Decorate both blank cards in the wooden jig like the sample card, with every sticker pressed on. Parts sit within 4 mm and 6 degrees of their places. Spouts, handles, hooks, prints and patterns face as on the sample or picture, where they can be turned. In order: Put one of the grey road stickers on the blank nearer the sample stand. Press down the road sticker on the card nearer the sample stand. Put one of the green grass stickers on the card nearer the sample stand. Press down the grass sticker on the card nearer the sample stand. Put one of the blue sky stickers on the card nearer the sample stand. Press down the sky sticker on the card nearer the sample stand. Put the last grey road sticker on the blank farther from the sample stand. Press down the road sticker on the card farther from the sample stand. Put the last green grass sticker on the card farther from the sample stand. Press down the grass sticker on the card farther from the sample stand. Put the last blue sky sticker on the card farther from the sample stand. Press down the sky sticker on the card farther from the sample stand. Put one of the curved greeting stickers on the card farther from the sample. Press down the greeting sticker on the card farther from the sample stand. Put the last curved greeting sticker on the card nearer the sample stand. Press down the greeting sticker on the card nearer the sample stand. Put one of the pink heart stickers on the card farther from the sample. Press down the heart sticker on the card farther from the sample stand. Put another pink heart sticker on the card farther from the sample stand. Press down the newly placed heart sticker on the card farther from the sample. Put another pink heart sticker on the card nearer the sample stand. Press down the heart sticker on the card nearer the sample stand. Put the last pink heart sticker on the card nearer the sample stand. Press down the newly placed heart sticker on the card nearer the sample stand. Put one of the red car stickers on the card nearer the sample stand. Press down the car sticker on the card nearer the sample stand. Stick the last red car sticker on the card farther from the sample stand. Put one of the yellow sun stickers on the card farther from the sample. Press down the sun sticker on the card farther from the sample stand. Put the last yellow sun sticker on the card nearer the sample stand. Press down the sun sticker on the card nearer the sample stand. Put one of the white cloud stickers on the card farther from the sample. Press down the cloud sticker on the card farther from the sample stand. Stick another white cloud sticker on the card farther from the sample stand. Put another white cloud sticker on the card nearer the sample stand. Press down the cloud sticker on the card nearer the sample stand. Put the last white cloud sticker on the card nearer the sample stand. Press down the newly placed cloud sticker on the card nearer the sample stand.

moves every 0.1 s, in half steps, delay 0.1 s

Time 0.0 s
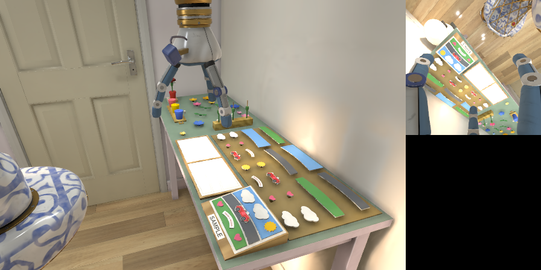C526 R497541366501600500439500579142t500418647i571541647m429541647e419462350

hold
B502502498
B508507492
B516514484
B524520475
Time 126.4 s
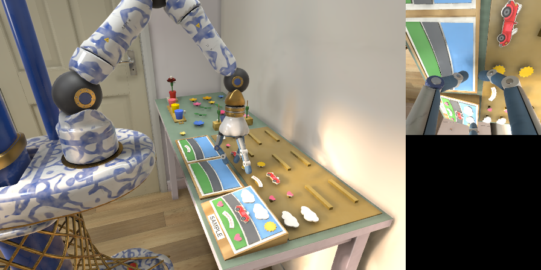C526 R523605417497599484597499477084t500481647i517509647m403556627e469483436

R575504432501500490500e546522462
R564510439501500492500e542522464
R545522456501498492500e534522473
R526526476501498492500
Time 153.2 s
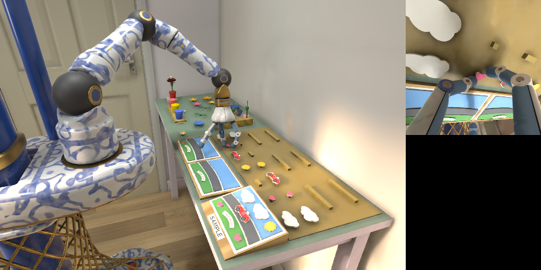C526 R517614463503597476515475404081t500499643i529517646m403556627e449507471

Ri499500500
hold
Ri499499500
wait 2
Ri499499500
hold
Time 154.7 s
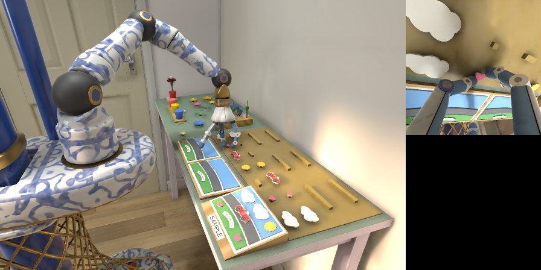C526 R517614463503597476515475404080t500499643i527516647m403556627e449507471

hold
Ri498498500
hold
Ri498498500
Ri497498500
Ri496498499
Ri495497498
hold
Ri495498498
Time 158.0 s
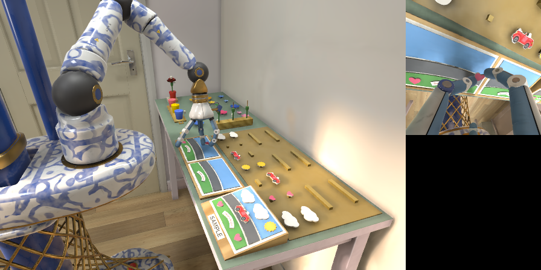C526 R495606452505597477519476405079t500499643i526516648m403556627e434491465

R433516464498496502500
R457522477498496502500
R479516489
R494506497500498500500
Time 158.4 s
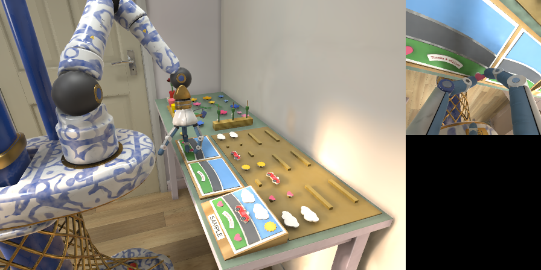C526 R482610445505597476522476406079t500499643i526516648m403556627e428486462

R500500500
hold
R500500500
R498508500500496502500
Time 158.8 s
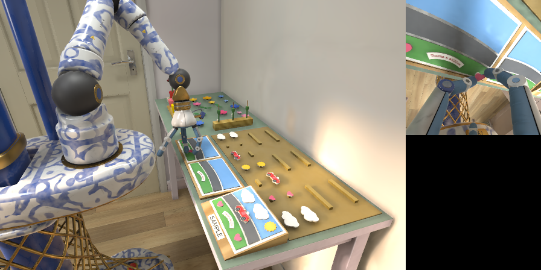C526 R482610445505597477522476406079t500499643i526516648m403556627e428486462

R498514498499494504500
R498514498500494502500
R500510500
hold
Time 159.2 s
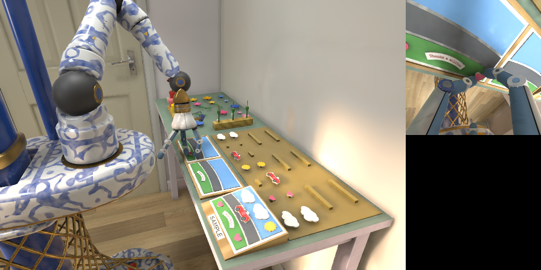C526 R482612445505597476526476407079t500499643i526516648m403556627e430487462

hold
hold
Ri501500500
hold
hold
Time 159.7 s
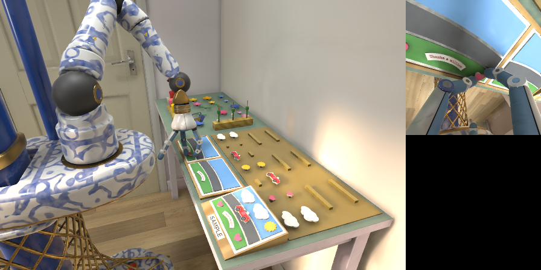C526 R482613445505597476526476407080t500499643i526516648m403556627e430487463

Ri501501500
hold
hold
Ri501500500
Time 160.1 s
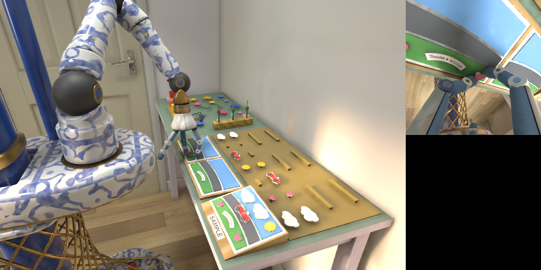C526 R482613445505597476526476407080t500499643i527517648m403556627e430487463

hold
hold
Ri501500500
Ri503501499
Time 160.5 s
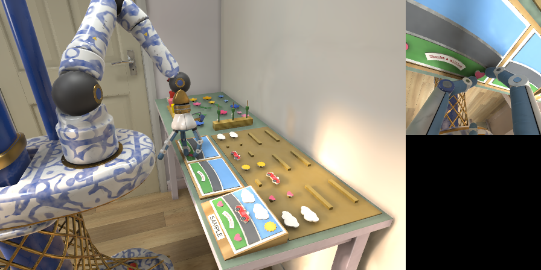C526 R482613445505597476526476407081t500499643i528517648m403556627e430487463

hold
R496494499501500506500
R492484503504500515500
R485482506507500523500
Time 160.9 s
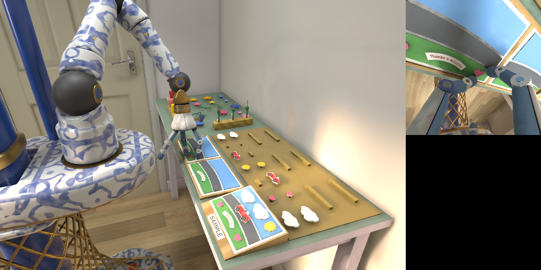C526 R481612445504597477527477406082t500499643i530517647m403556627e430487462

R481490507508502527500
R483502506507502523500
R492514503504500513500
R498514502
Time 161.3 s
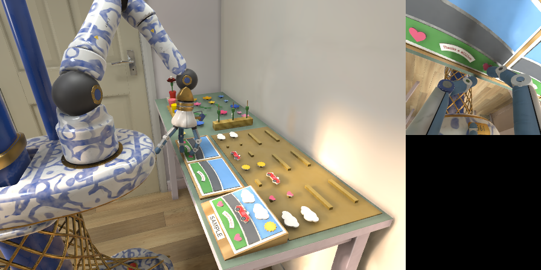C526 R478610446487597481529486405083t500499643i531518647m403556627e437484459

hold
Ri504499501
R498506498500500502500i506499502
Ri507498503
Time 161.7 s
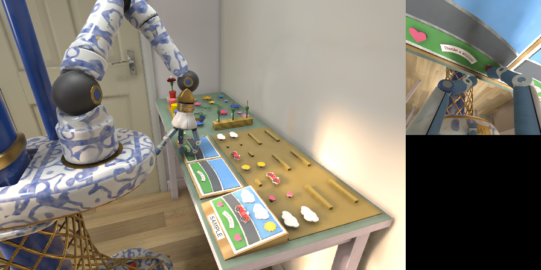C526 R477611447486597482529487405082t500499643i529519645m403556627e438485459

R500496498i506496503
R505478495498500500500i506496503
R527470482498502498500i506497502
R554474460496504497500i499501500
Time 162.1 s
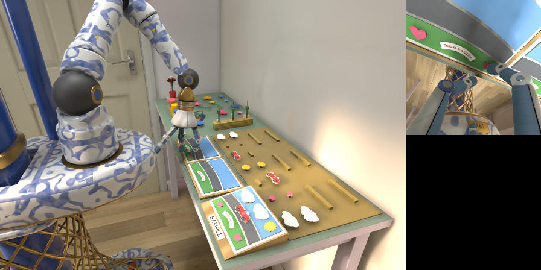C526 R478609446487597481529486406085t500499643i535515648m403556627e437484458

R577486443496504497500i496503499
R586496436495502495500
R589500434495502493500
R588500436495502493500i499501499e559528499
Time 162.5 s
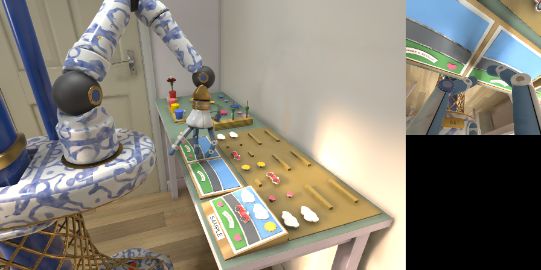C526 R494606434489597479527482405083t500499643i532517647m403556627e445485456

R589500434495504493500
R586500436495504493500
R586500436495502493500
R586502436497502493500
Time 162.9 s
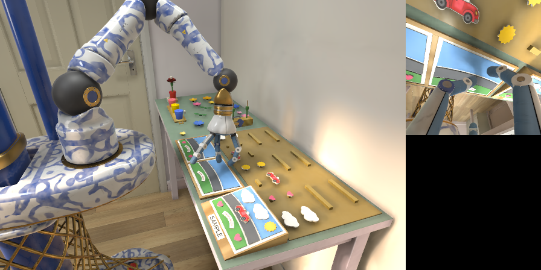C526 R513606420492597476523478405083t500499643i531518647m403556627e459491455

R586502436497502493500
R589500434495502493500
R589500434495504493500
R586502436495504493500
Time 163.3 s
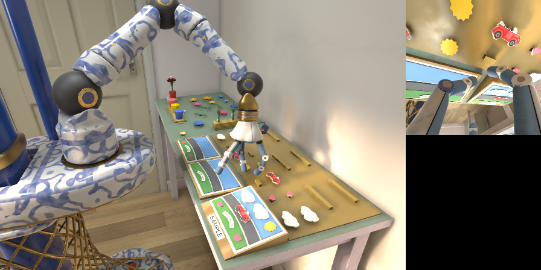C526 R531606406495596473521475406083t500499643i531518647m403556627e472497449

R586504436495502493500
R584506438495502493500
R572514448497502492500
R550524465497502492500
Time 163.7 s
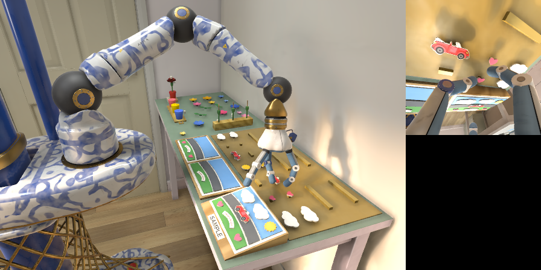C526 R549607393497595470517471406083t500499643i531518647m403556627e485506441

R527524482497502493500
R511514494
hold
hold
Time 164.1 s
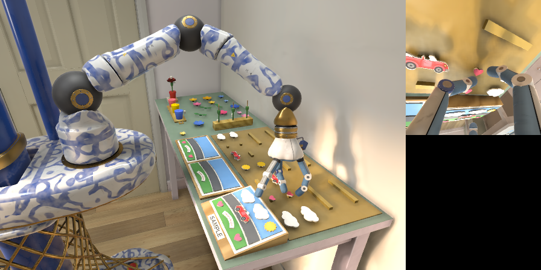C526 R554611389500595469515469406083t500499643i531518647m403556627e490512438

hold
hold
R500506502
R500512502498500502500
R500514502
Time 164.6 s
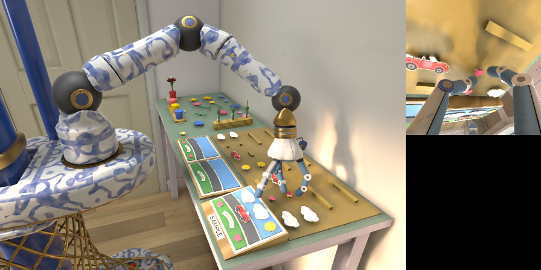C526 R554612389500595468515469406083t500499643i531518647m403556627e490512438

R500510500
R500506500
hold
R500500500
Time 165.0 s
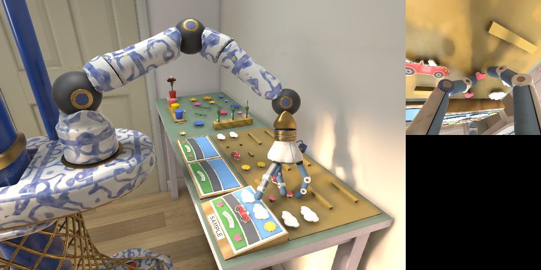C526 R554614390500595468515468406083t500499643i531518647m403556627e490514439

hold
Ri498499500
hold
hold
Ri498499500
hold
hold
Ri498499500
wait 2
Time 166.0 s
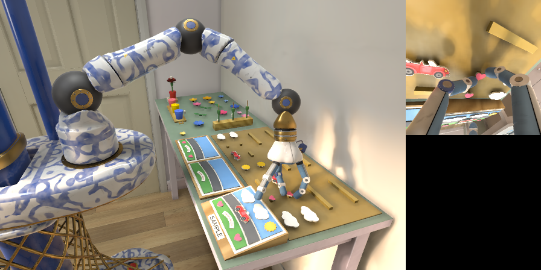C526 R554614390500595468515468406081t500499643i528516647m403556627e490514439

Ri498500500
hold
hold
hold
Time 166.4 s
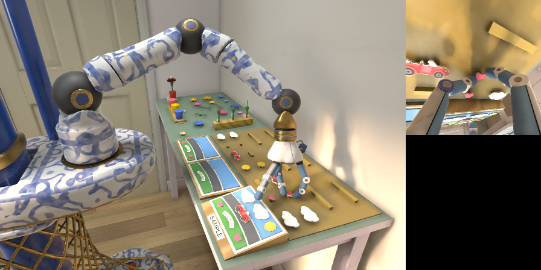C526 R555614390500595468515468406080t500499643i527516647m403556627e490514439

Ri498499500
hold
hold
Ri498498500
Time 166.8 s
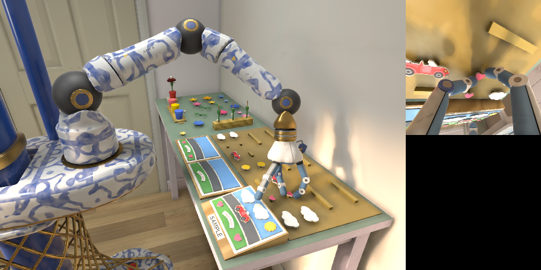C526 R555614390500595468515468406080t500499643i527516647m403556627e490514439

hold
Ri497498499
Ri496498499
hold
hold
Ri496498499
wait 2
R500500500501500504500i495498498
R500500500503500507500
R500500500503500505500
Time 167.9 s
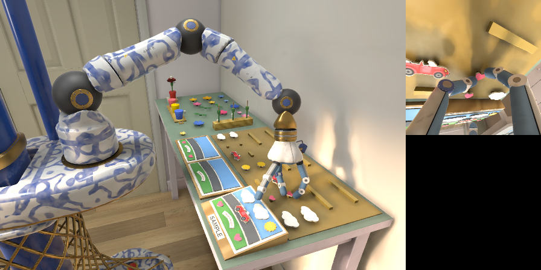C526 R555614390499595468516468406080t500499643i527515647m403556627e491514438

R498498500
Ri496498499
Ri497498500
Ri500499500
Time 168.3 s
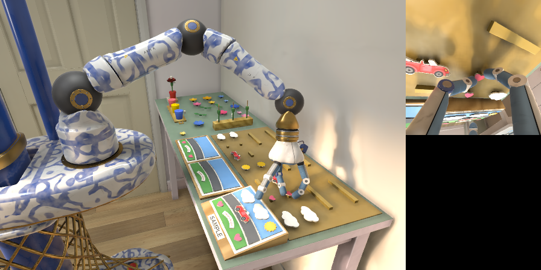C526 R554614389497595469516470406079t500499643i525515646m403556627e491514437

hold
Ri499499500
hold
hold
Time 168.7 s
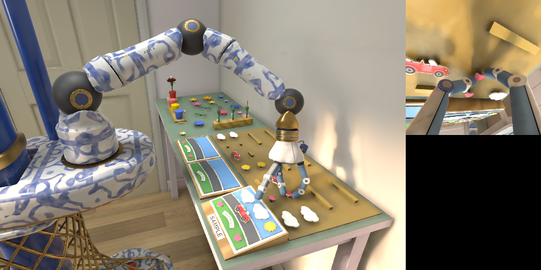C526 R554614390497595469516470406079t500499643i526515647m403556627e491514437

R500496500
R500492500499500496500
R500486500
R498482500497500495500
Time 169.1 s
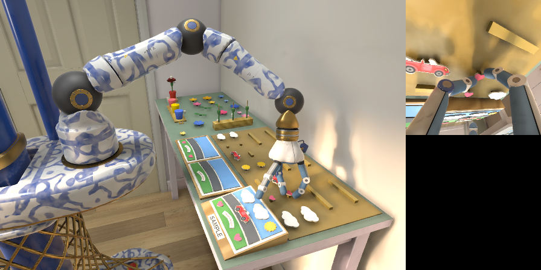C526 R555613390498595469516470406079t500499643i526515647m403556627e491514437

hold
R500494500
R500498500
Re499504506
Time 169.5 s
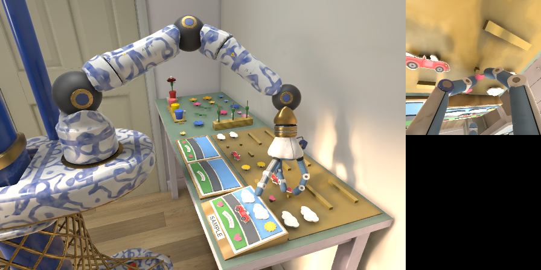C526 R554611389500595468515468406079t500499643i526515647m403556627e490512439

hold
hold
R487486506
R469474516500498500500i499499500
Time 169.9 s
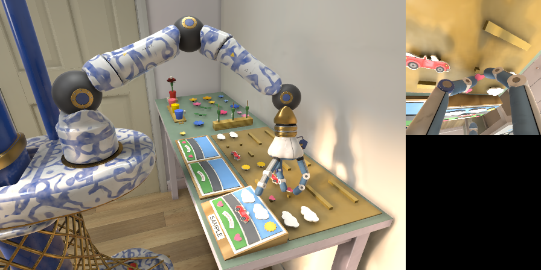C526 R554611390500595468515468406079t500499643i526515647m403556627e490512439

R443474532
R420486547500498500500
R407494555
R403496556500498502500
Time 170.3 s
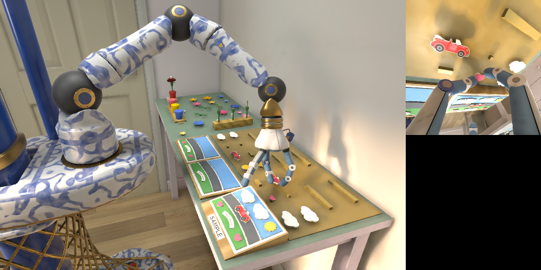C526 R544606396501595468517468407079t500499643i526515647m403556627e481504445

R403498556
R403500554
R403500556
R403500556500498502500
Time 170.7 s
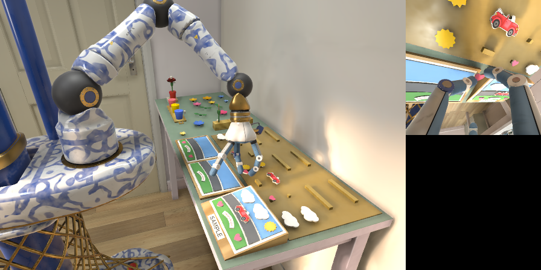C526 R523606407501595468518468407079t500499643i526515647m403556627e466495454

R403500556
R403500556e416478524
R405500555e416482522
R410504551502498502500e421486517
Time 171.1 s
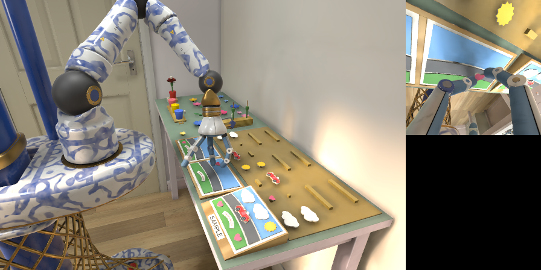C526 R503606419501595468519468407079t500499643i526515647m403556627e449489459

R431516540e448494513
R454524526
R480518511
R493506503
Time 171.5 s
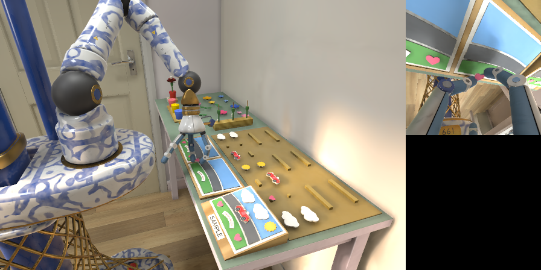C526 R488609428501595468520469407079t500499643i526515647m403556627e437488462

R500500500500500500500
hold
hold
R500506500500498500500
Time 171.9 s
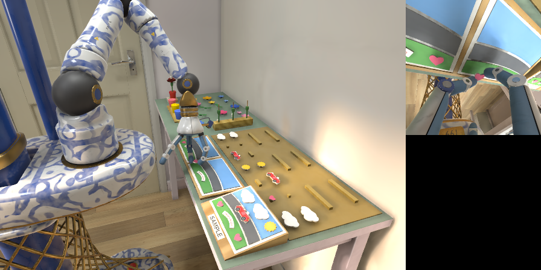C526 R487610428501595468520469407079t500499643i526515647m403556627e436488463

R500514500
R500514500
R500510500
hold
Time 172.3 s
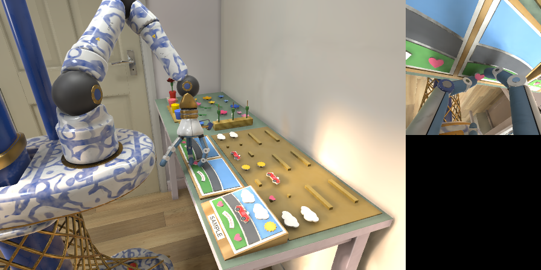C526 R487612428501595468521469407079t500499643i526515647m403556627e438490463

R500502500
hold
hold
Ri501501500
hold
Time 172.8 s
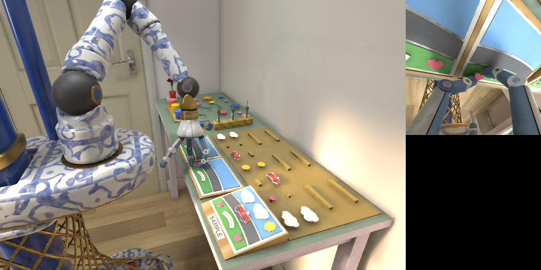C526 R487613428501595468521469407079t500499643i526515647m403556627e438490464

hold
Ri501500500
Ri501500500
hold
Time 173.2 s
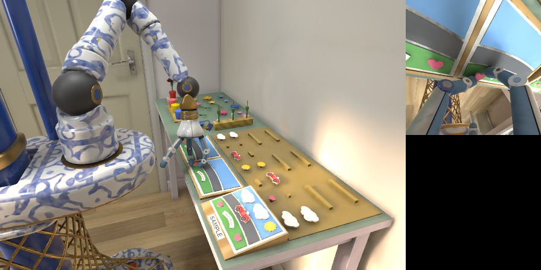C526 R487613428501595468521469407080t500499643i527516647m403556627e438490464

hold
hold
Ri501501500
hold
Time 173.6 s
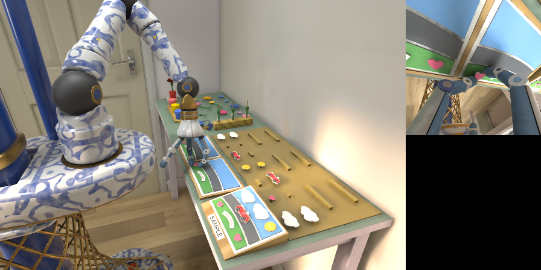C526 R487613428501595468521469407081t500499643i528516647m403556627e438490464

hold
hold
Ri502501499
R500498500500500502500
R494488501503500510500i502501499
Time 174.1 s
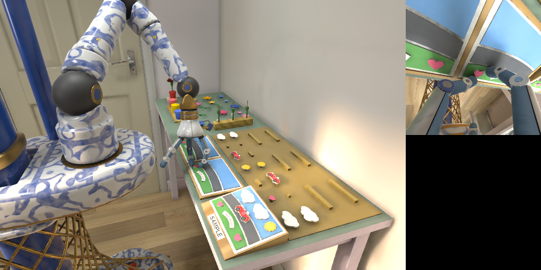C526 R487613428501595468521469407082t500499643i529517647m403556627e438490464

R487480504508500517500
R483484508510500526500
R482496510510500528500
R487508506505500519500
